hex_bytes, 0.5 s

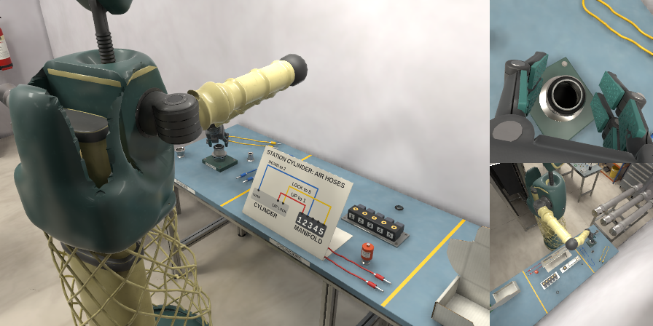R -161 975 1893, 5 76 65, 100 -1 -7, 66. Base. Camera 1099, -2 50 86, 100 3 0

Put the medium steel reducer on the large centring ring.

88678573A8027138D1686800800800
